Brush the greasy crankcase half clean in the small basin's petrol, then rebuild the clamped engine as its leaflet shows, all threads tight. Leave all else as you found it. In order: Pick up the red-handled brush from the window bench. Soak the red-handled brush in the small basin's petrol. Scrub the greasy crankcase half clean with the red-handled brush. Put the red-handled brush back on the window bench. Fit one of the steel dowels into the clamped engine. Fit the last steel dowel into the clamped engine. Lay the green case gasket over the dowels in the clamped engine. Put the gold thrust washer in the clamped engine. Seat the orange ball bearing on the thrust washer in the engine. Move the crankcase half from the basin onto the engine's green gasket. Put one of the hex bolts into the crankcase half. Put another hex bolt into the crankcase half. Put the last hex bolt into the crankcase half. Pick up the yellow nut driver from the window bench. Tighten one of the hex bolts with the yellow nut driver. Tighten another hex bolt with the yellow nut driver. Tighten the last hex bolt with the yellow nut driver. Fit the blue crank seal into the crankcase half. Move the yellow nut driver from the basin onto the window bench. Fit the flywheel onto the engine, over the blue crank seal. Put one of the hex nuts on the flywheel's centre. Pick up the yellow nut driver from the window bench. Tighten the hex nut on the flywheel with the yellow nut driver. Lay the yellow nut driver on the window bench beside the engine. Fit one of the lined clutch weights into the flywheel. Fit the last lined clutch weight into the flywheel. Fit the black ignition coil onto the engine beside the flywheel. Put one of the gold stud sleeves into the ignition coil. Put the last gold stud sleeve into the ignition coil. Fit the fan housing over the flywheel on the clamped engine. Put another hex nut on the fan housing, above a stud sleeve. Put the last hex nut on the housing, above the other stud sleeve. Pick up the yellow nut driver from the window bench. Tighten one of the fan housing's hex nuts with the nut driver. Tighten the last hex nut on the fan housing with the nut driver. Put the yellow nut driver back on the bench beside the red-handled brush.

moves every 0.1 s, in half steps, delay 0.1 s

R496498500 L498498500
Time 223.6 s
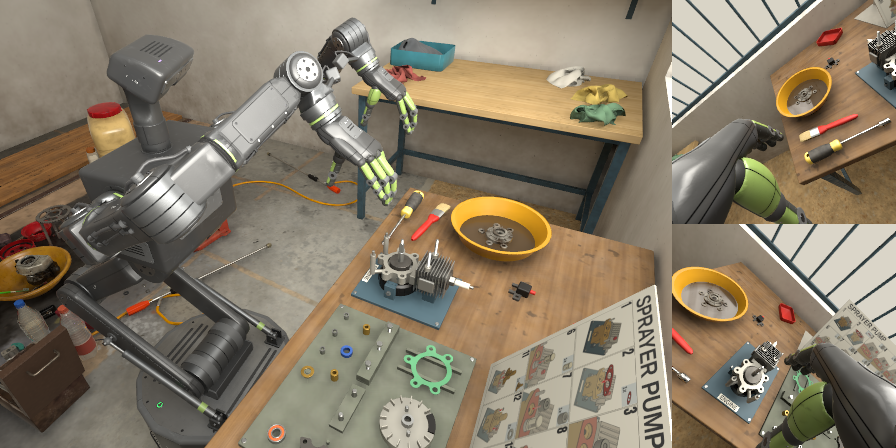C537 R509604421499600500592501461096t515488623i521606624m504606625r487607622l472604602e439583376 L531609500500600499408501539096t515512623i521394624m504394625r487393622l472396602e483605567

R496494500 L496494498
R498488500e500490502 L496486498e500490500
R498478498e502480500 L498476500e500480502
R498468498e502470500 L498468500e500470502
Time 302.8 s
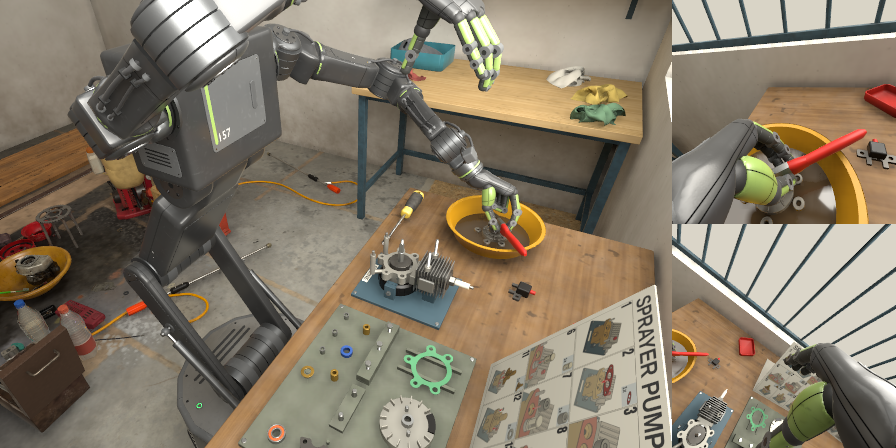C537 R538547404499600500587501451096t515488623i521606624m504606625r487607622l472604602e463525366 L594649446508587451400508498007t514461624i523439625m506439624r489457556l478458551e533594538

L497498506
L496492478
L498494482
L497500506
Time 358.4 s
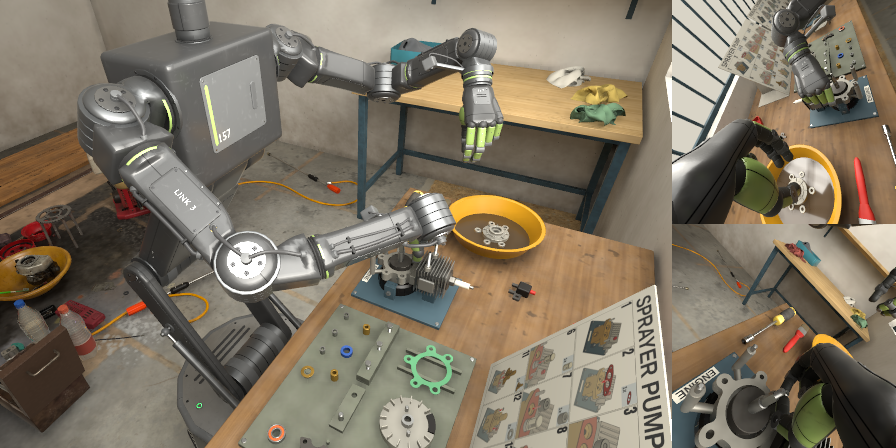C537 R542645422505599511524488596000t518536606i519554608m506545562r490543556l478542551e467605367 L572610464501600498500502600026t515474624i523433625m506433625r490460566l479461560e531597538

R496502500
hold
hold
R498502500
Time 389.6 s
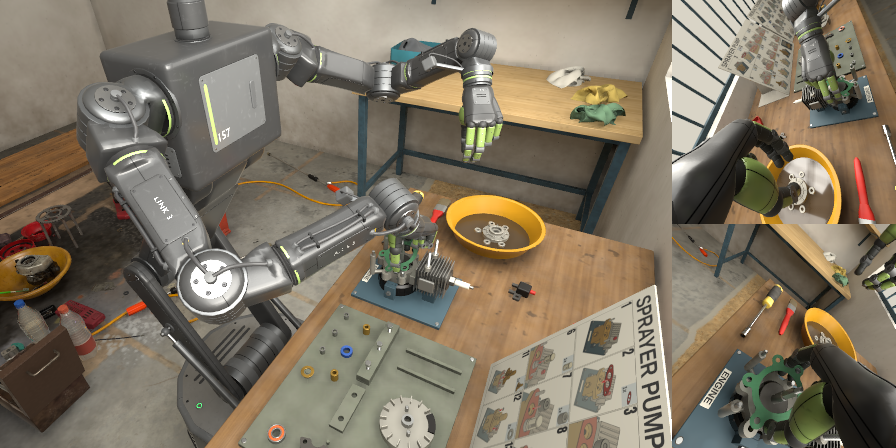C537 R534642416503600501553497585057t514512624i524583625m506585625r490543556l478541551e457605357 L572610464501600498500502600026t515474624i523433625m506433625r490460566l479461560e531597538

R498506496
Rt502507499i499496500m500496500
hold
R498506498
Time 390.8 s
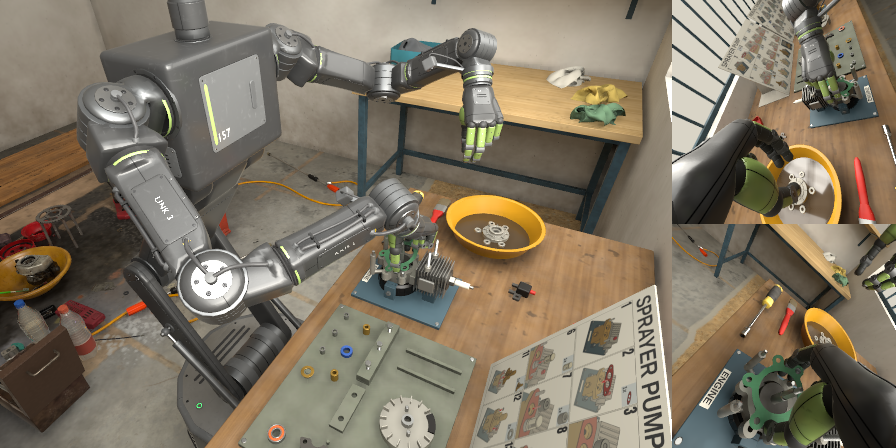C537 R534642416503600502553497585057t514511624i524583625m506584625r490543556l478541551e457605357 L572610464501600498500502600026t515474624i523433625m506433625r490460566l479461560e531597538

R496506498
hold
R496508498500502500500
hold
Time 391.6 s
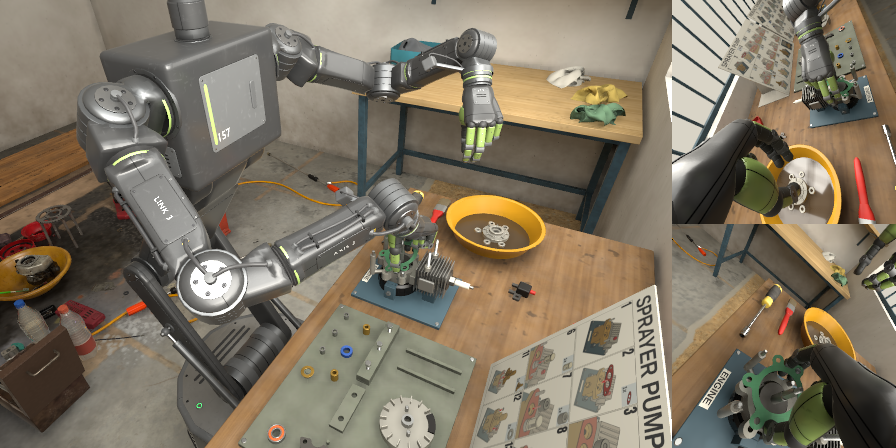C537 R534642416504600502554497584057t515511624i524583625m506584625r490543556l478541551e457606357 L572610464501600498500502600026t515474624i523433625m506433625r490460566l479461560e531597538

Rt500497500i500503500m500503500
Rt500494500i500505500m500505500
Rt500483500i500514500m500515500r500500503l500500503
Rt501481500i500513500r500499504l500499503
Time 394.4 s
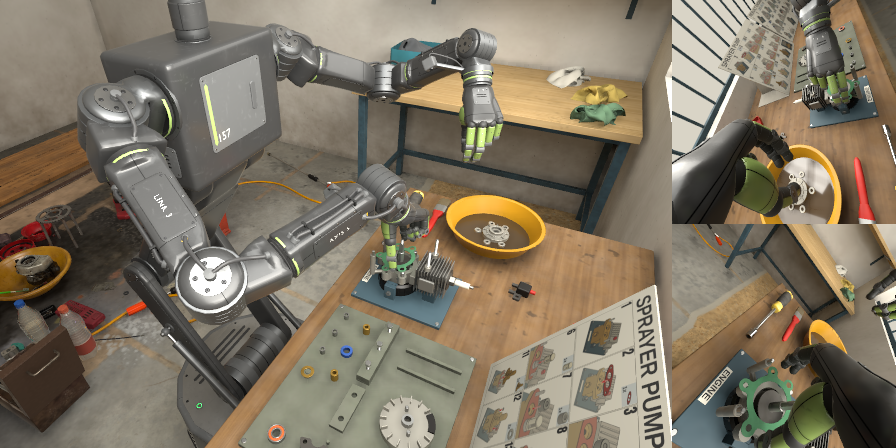C537 R533640419515599493543500590086t515497624i524597625m506598625r490541566l479539559e457603356 L572610464501600498500502600026t515474624i523433625m506433625r490460566l479461560e531597538

R498504500
hold
hold
Rt500505500i500495500m500494500
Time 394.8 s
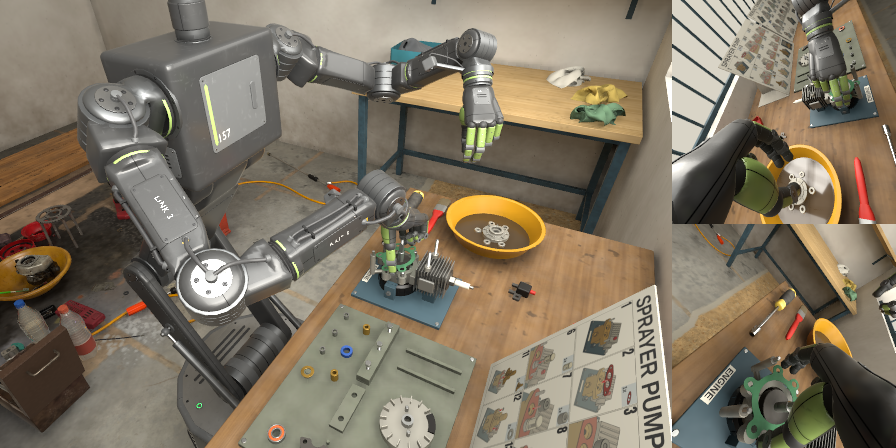C537 R533642419515599493543500590086t515497624i524597625m506598625r490541566l479539559e457604356 L572610463501600498500502600026t515474624i523433625m506433625r490460566l479461560e531597538

hold
Rt500504500i500495500m500494500
Rt500504500i500495500m500495501
Rt500504500i500495500m500495500
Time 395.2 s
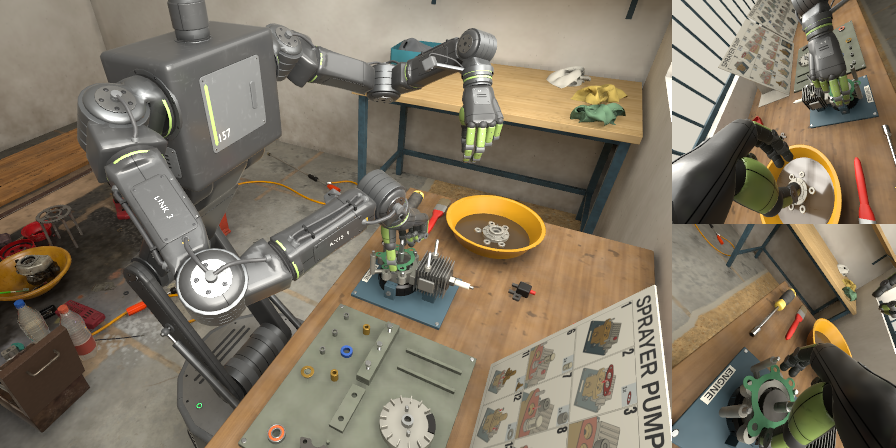C537 R533642419515599493543500590075t515501625i524592625m506592625r490541566l479539559e457604356 L572610464501600498500502600026t515474624i523433625m506433625r490460566l479461560e531597538

Rt500504500i500495500m500495500
Rt500499500i500495500m500495500
Ri500495500m500499500
Rt500501500i500499500
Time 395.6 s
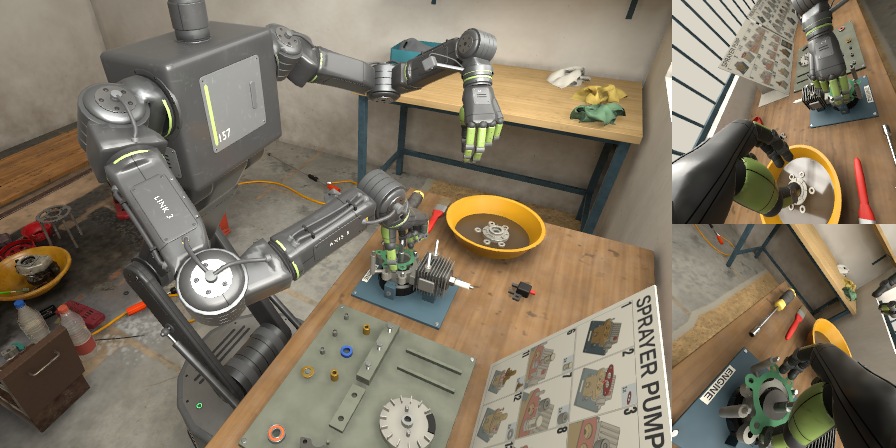C537 R533642419515599493543500590069t515503624i524587625m506587625r490541566l479539559e457604356 L572610464501600498500502600026t515474624i523433625m506433625r490460566l479461560e531597538

Rt500506500i500499500m500498500
Rt500511500i500496500m500496499r500500497l501501498
Rt500509500
Rt500509500i500495500m500493499r500500497l501500497
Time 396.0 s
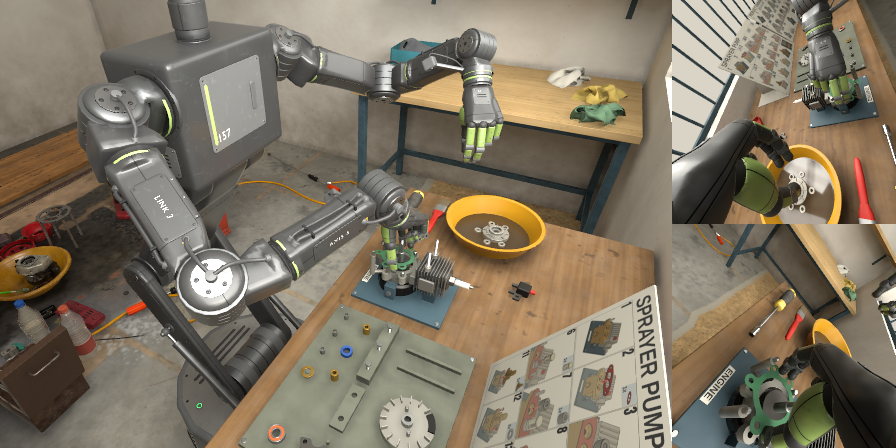C537 R533642419515599493543500590066t515505624i524585625m506587625r490541565l479539559e457604356 L572610464501600498500502600026t515474624i523433625m506433625r490460566l479461560e531597538

Rt500507500i500495500m500495500r500500497l500500498
Rt500508500i500495500m500494500l500500498
Rt500508500r500500497l500500498
Rt500508500m500494499l500501498
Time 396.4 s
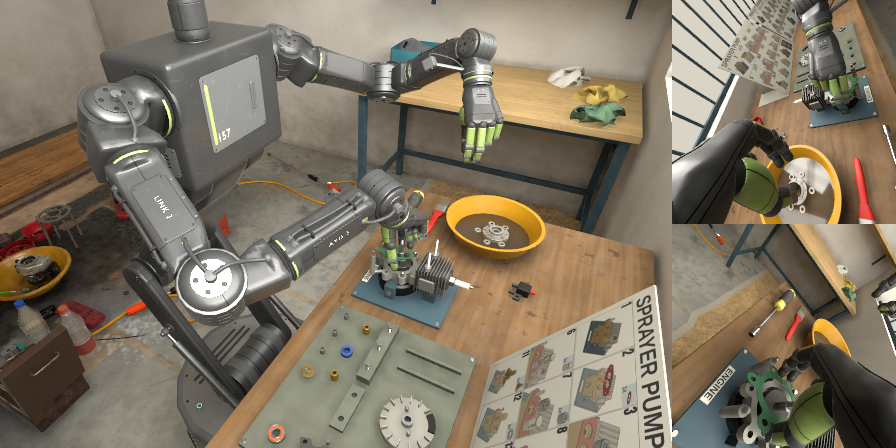C537 R533642419515599493543500590058t515509624i524582625m506584625r490540561l479539556e457604356 L572610464501600498500502600026t515474624i523433625m506433625r490460566l479461560e531597538

R496498500r500501497l500501498
R496490500
R498480498r500501498l500501498
R498482498
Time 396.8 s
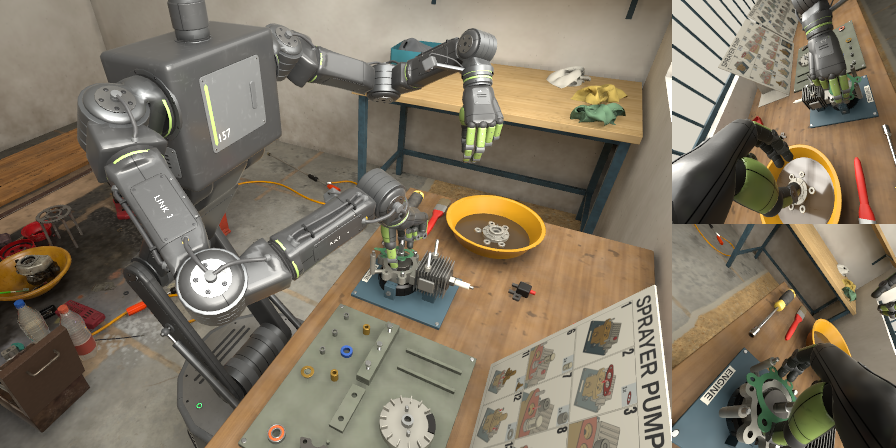C537 R533641419515599493543500590057t515511624i524581625m507584625r490541558l479540553e457604356 L572611464501600498500502600026t515474624i523433625m506433625r490460566l479461560e531597538

hold
Ri500498500m500493499r499501499l500501499
hold
R498498500502500500500
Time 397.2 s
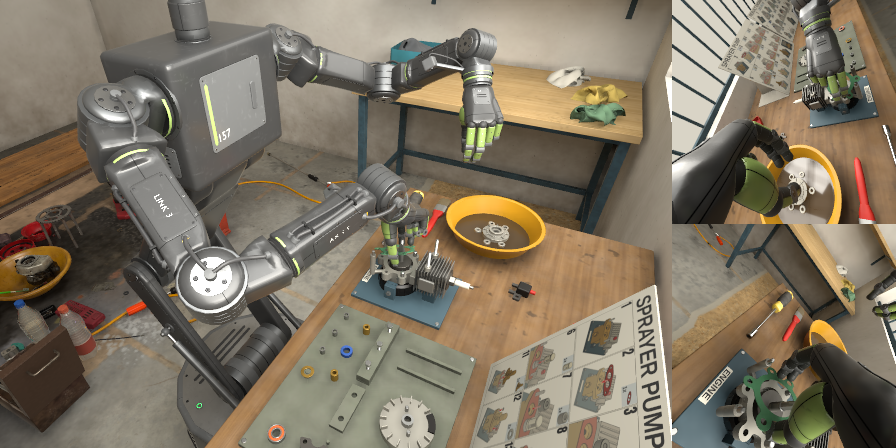C537 R533639419515599493543500590055t516512624i524578625m507585626r490542557l478542551e457603356 L572610463501600498500502600026t515474624i523433625m506433625r490460566l479461560e531597538

R500498496510506503500
R503498490519510508500
R503498486525512511500
R503498486525512511500
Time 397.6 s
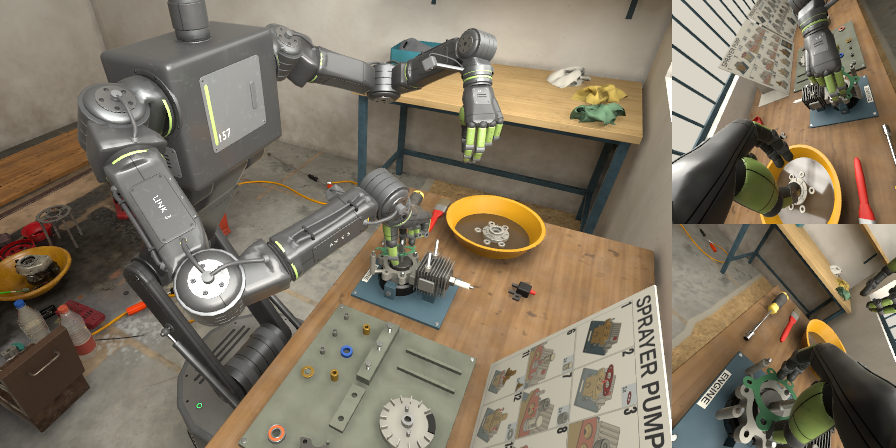C537 R533639418512599500546495589054t516512624i524577625m507585626r490542556l478542551e456604356 L572610464501600498500502600026t515474624i523433625m506433625r490460566l479461560e531597538

R503500488521510508500
R503502492516508506500
R500500496508504503500
hold
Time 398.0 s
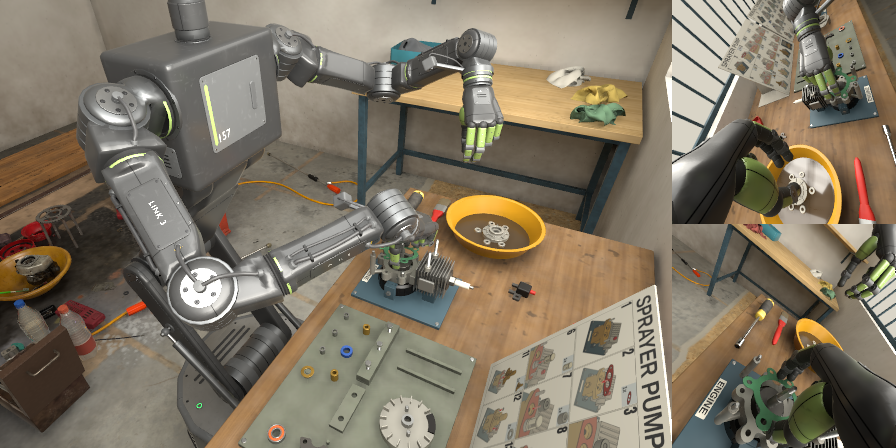C537 R534640416506599515553484583054t516512624i524577625m507585626r490542556l478542551e453607356 L572610463501600498500502600026t515474624i523433625m506433625r490460566l479461560e531597538

hold
R498498498504502502500
R498500498506502505500
R496502498504502502500
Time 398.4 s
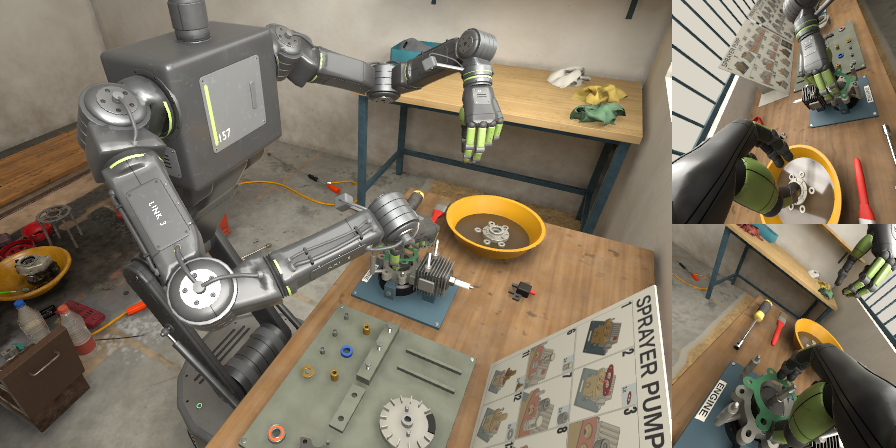C537 R535640416504598517554483582054t516512624i524577625m507585626r490542556l478542551e453607356 L572610464501600498500502600026t515474624i523433625m506433625r490460566l479461560e531597538

hold
R498500500
hold
hold
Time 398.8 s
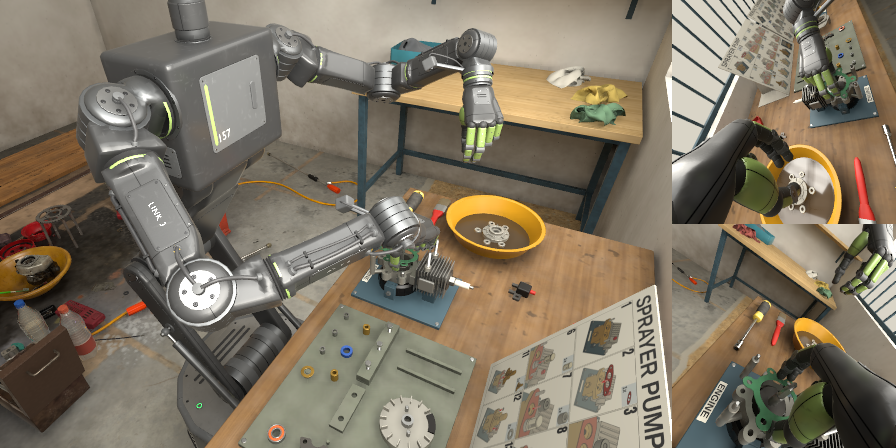C537 R534640416503598519555482581054t516512624i524577625m507585626r490542556l478542551e453608356 L572610464501600498500502600026t515474624i523433625m506433625r490460566l479461560e531597538

R496500500
hold
hold
hold
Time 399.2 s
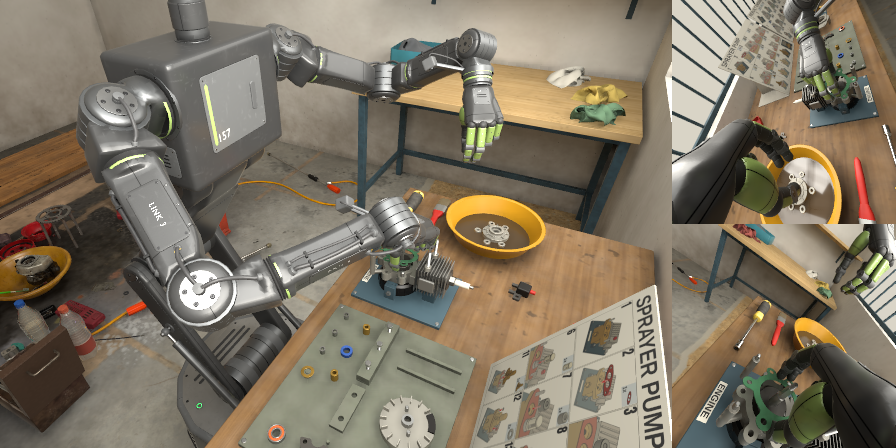C537 R534641416503598519555483581054t515512624i524577625m507585626r490542556l478542551e453608356 L572610464501600498500502600026t515474624i523433625m506433625r490460566l479461560e531597538

R498500498
hold
R498502500
hold
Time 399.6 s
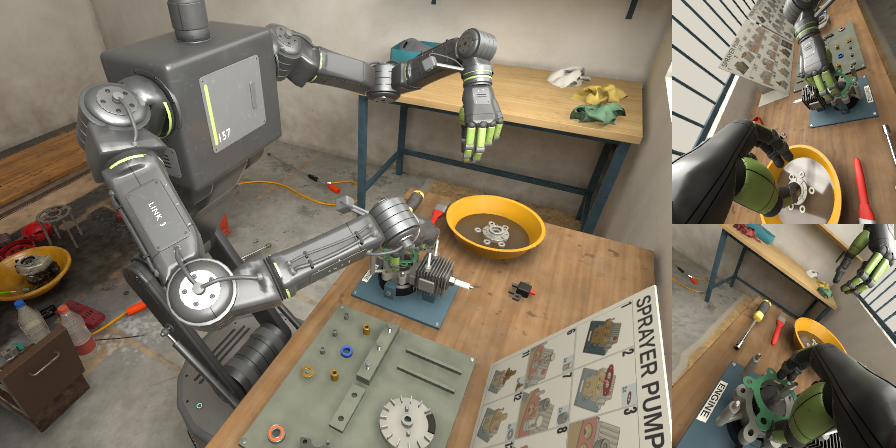C537 R534641416503598519555483581053t516513624i524577625m507585626r490542556l478542551e453608356 L572610464501600498500502600026t515474624i523433625m506433625r490460566l479461560e531597538

hold
R498500500500500502500
R498498500498498504500
hold
